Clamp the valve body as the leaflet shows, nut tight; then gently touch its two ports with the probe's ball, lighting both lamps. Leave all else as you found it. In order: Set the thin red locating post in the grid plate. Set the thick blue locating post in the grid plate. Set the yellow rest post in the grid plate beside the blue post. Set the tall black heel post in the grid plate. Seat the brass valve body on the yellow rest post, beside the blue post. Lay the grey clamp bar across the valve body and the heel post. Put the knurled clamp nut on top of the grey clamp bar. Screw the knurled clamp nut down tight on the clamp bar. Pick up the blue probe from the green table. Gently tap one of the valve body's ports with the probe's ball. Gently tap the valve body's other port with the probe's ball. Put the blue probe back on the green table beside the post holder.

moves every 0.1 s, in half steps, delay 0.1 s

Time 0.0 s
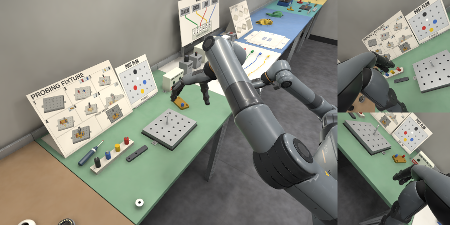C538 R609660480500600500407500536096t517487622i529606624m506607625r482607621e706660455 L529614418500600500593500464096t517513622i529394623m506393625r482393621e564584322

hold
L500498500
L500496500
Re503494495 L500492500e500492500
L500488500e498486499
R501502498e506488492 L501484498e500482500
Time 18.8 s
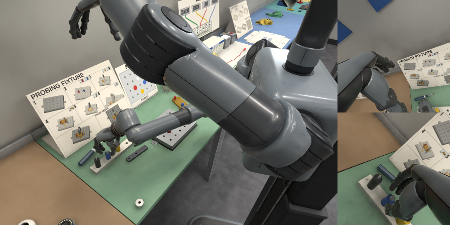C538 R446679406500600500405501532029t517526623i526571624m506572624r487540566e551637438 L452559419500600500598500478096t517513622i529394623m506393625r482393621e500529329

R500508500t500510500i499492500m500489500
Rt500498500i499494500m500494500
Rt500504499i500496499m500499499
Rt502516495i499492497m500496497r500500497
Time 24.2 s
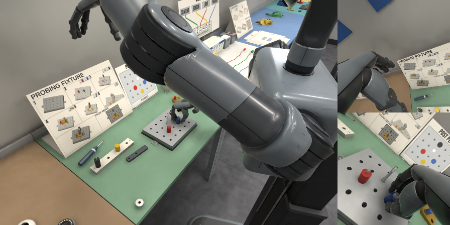C538 R524680463496600501414496550022t517527624i525566625m506564624r486543557e636622457 L452559419500600500598500478096t517513622i529394623m506393625r482393621e500529329

Rr500498507
Rr500499505
hold
hold
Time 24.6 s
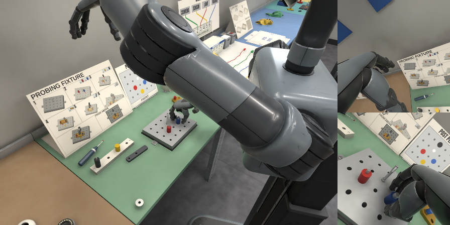C538 R524680463496600501414496550034t517522624i526573625m506572624r487540565e636622457 L452559419500600500598500478096t517513622i529394623m506393625r482393621e500529329

Rr500500501
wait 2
R500478500
R499452498
R495422496
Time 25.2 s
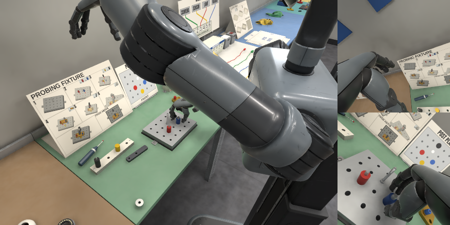C538 R523676463495600501414495550034t517522624i526573625m506572624r487540567e637621457 L452559419500600500598500478096t517513622i529394623m506393625r482393621e500529329

R485408488t500497500i500502499m500503500
R451436468499496498500t500495500i500504499m500505500
R415480445i500504500
R396504434499494498500
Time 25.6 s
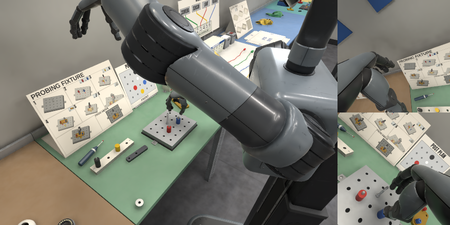C538 R517662458496600501413496549041t517518624i526575624m506576624r487540567e632622462 L453559419500600500598500478096t517513622i529394623m506393625r482393621e500529329

R394512431499494498500
R396514431499494498500
R399514432499494498500
R398514430499494498500
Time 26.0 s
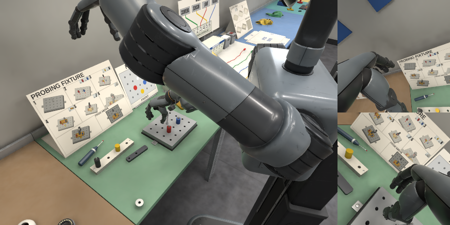C538 R494665444498600501411498546044t517517624i526577625m506577624r487540567e604635463 L452559419500600500598500478096t517513622i529394623m506393625r482393621e500529329

R398514430499494498500
R399514432499494498500
R400514433
R411512439498496501500
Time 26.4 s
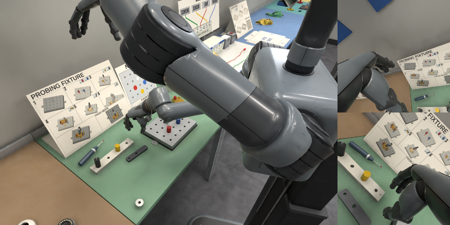C538 R472668429500600501409500542044t517517624i526577625m506577624r487540567e578640456 L452559419500600500598500478096t517513622i529394623m506393625r482393621e500529329

R423510447498494501500
R441508460e440488477
R456508472498498501500
R476504485
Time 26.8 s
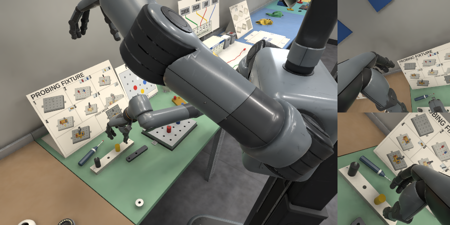C538 R456670418500600500408500539044t517517624i526577625m506577624r487540567e560639448 L452559419500600500598500478096t517513622i529394623m506393625r482393621e500529329

hold
hold
hold
hold
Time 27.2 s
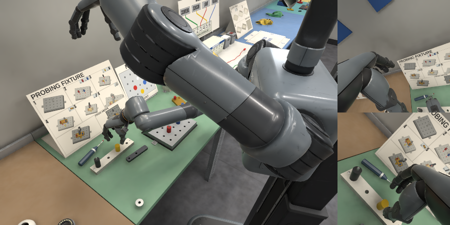C538 R454670417500600500408500539044t517517624i526577625m506577624r487540567e557638446 L452559419500600500598500478096t517513622i529394623m506393625r482393621e500529329

hold
R501524502t500505500i500495500m500496500
R502546503
R501550502t500502500i500499500m500501500
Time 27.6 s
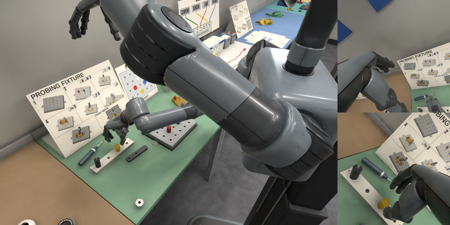C538 R454674417500600500408500539039t517519624i526575625m506575624r487540567e558638446 L452559419500600500598500478096t517513622i529394623m506393625r482393621e500529329

R500538500t500507499i500497499m500498500r500500499
R500528500t500501500i500497500r500501500
R500518500t500506500i499491500m500492500r500500501
R500508500t500509500i499489500m500489500r500500501
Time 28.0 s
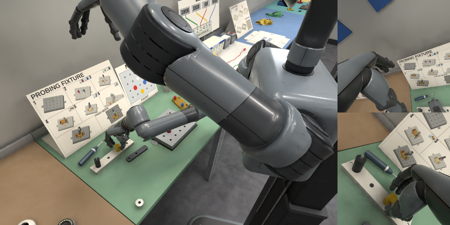C538 R454681417500600500408500539032t517523623i526571625m506572624r487541566e560639445 L452559419500600500598500478096t517513622i529394623m506393625r482393621e500529329

Rt500510500i499489500m500489500
Rt500508500i500495500
Rt500496500i500500499m500496500
R500498500t501507498i500495498m500498499r500500499
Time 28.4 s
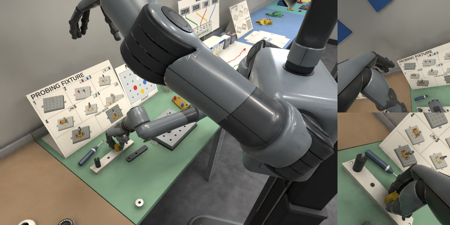C538 R454682417500600500408500539016t516530624i525562625m506562625r487540567e560639445 L452559419500600500598500478096t517513622i529394623m506393625r482393621e500529329

R500484500t502519494i499490497m500493497r500500497
R506468501t502522492i499489497m500493496
R533460514501502502500t502520494r500500497
R564460530503506501500i499488497m500492497r500500497
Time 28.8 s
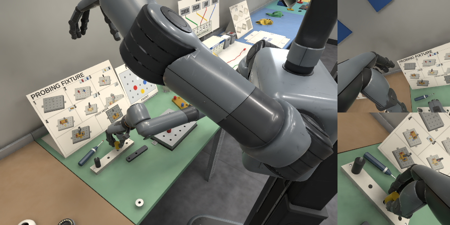C538 R456677418500600500408500539013t516531623i525561625m506561624r487540564e560639446 L452559419500600500598500478096t517513622i529394623m506393625r482393621e500529329

R590466540503508501500t503520493i499487496m500491496r500500497e574508538
R603474546501508502500t504523491i499486495m500489495r500500497
R607480548502510503500t504525491i499485495m500488495r500500497
R610480548504510502500t504526490i499485494
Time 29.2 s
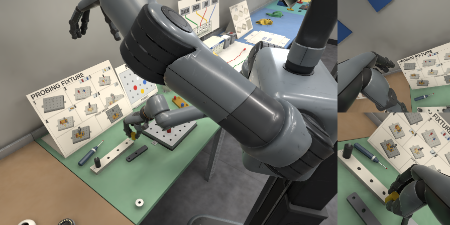C538 R475671426498600501410497544013t516531623i525561625m506561624r487540561e575641453 L452559419500600500598500478096t517513622i529394623m506393625r482393621e500529329

R610480548503510501500r500501497
R610478548501510502500t504525491i499486495m500489495e612476530
R610478548501510502500t504524491i499487495m500490495e615464528
R606480546504510502500t504523491r500501499e613456520
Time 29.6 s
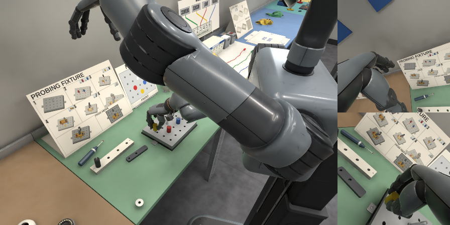C538 R498666437495600502414495551013t516531623i525560625m506561624r487541557e600638459 L452559419500600500598500478096t517513622i529394623m506393625r482393621e500529329

R583486537503508501500t504523492
R559490526502506499500t504522492m500491496r500501499
R549490521502504499500
R545492518501504502500e565486461
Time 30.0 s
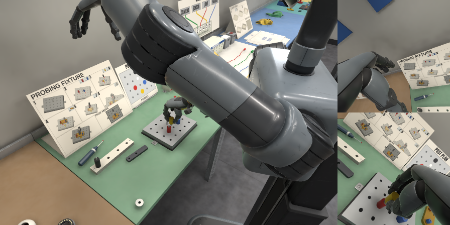C538 R515663444495600504417493555013t516531623i525560625m506560624r486542556e620630462 L452559419500600500598500478096t517513622i529394623m506393625r482393621e500530329

R546508520501504502500e574500419
R546536520503504501500e569490430
R536554515e545480466
R516554506e520490487
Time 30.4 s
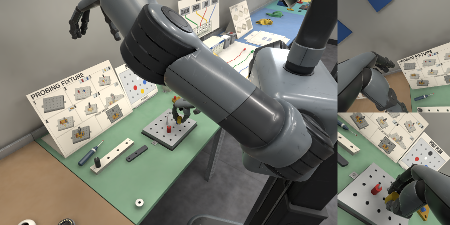C538 R524667448494600505418492557013t516531623i525560625m506560624r486543556e635627451 L452559419500600500598500478096t517513622i529394623m506393625r482393621e500529329

R502542503500502500500e505500492
R498524501
R499508498
hold
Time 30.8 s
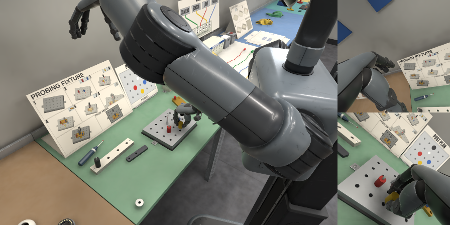C538 R525675449494600505419492558013t516531623i525560625m506560624r486543556e637626448 L452559419500600500598500478096t517513622i529394623m506393625r482393621e500529329

hold
hold
hold
R500502500498500501500
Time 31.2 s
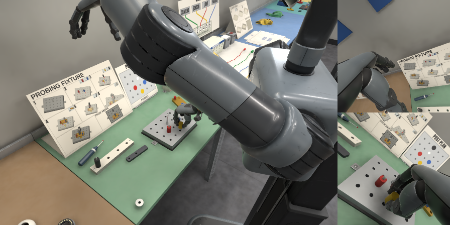C538 R525675449494600505419492558013t516531623i525560625m506560624r486543556e637626448 L452559419500600500598500478096t517513622i529394623m506393625r482393621e500529329

R501506502497500502500
R503508501495500503500
R502510499
R500510500
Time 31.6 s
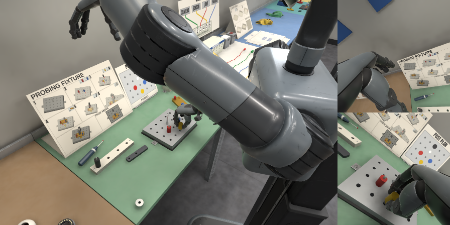C538 R525676449492600503419492558013t516531623i525560625m506560624r486543556e638625448 L452559419500600500598500478096t517513622i529394623m506393625r482393621e500529329

R500510500
R500510500
R500510500
R500510500
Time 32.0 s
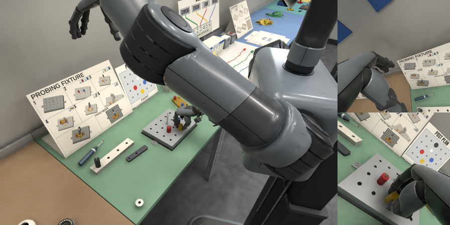C538 R525679449492600502419492558013t516531623i525560625m506560624r486543556e638625448 L452559419500600500598500478096t517513622i529394623m506393625r482393621e500529329

R500510500
R500508500
R500502500
Rt502512497i499493498m500495498
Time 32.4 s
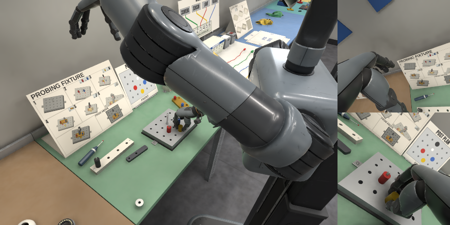C538 R525680449492600502419492558013t516531623i525560625m506560624r486543556e638626447 L452559419500600500598500478096t517513622i529394623m506393625r482393621e500529329

R500500500t500499500i500499500m500499500
Ri500501500m500501500
Rt500499500i500502500m500502500
Rt500499500i500502500m500502500
Rt500498500i500503500m500503500
Rt500492500i501509500m500508500r500499504
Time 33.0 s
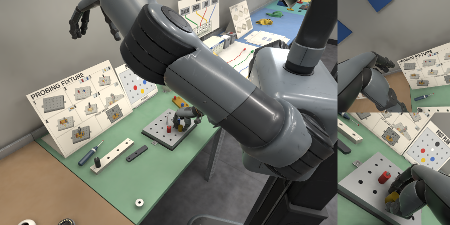C538 R525680449492600502419492558018t516528624i525563625m506563624r486543556e638626447 L452559419500600500598500478096t517513622i529394623m506393625r482393621e500529329

Rm500509500r500499505
Rt500495500r500500506
Rr500499506
hold
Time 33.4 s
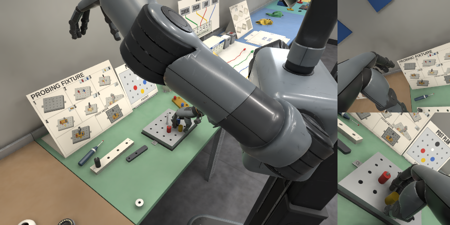C538 R525680449492600502419492558034t516521624i526571625m506572624r487542561e638626447 L452559419500600500598500478096t517513622i529394623m506393625r482393621e500529329

Rr500499503
hold
Rr500500501
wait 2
R500478500
R496456498500498500500t501498500i500503499m500502500
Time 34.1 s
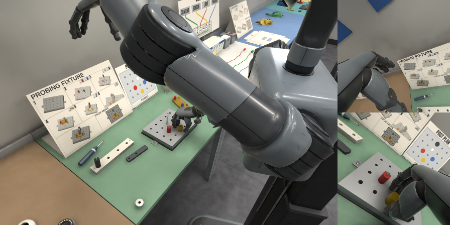C538 R525680449492600502419492558035t516521624i526572625m506572624r487541566e638626447 L452559419500600500598500478096t517513622i529394623m506393625r482393621e500529329

R473446484499492498500t501496500i500505499m500505500
R445448466499486498500m500504500e438534530
R419468452501480497500e406550532
R403488441501476497500e386556523
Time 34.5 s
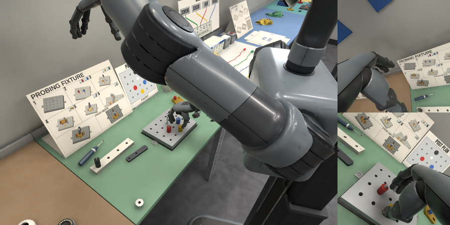C538 R520670445492600502416493554042t517518624i526576624m506576624r487541566e632629451 L452559419500600500598500478096t517513622i529394623m506393625r482393621e500529329

R394496435500474496500e376552513
R393498433500474496500
R396498434499474498500
R397496436499472498500
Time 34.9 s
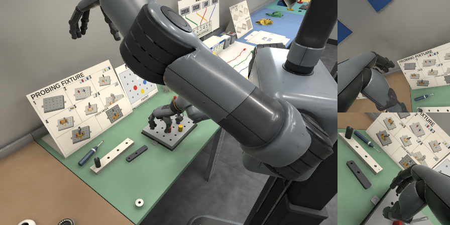C538 R498668432495600501407495537043t517517624i526577624m506577624r487541566e606640454 L452559419500600500598500478096t517513622i529394623m506393625r482393621e500529329

R395496437499472498500
R395498437499474498500
R396498434499474498500
R396498434499472498500
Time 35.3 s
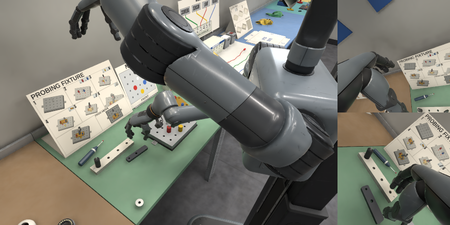C538 R475668418498600501402498518043t517517624i526577624m506577624r487541566e580642451 L452559419500600500598500478096t517513622i529394623m506393625r482393621e500529329

R397498436497472499500
R398500437497474499500
R407500443498478501500
R421498451498480501500
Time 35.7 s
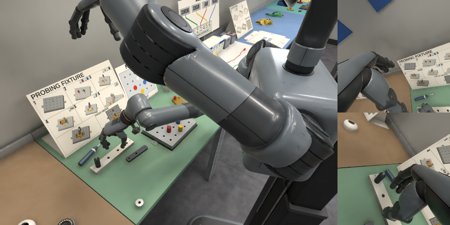C538 R456668406500600500400500500043t517517624i526577624m506577624r487541566e556638445 L452559419500600500598500478096t517513622i529394623m506393625r482393621e500529329

R439498461498484501500
R456500472498488501500
R477502486
hold
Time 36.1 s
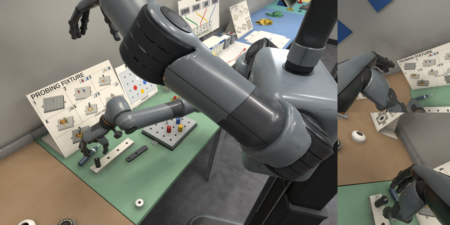C538 R439667395501600500401501485043t517517624i526577624m506577624r487541566e543631439 L452559419500600500598500478096t517513622i529394623m506393625r482393621e500529329

hold
R501500502500500500500
hold
R500504500t500504500i500498500m500497500
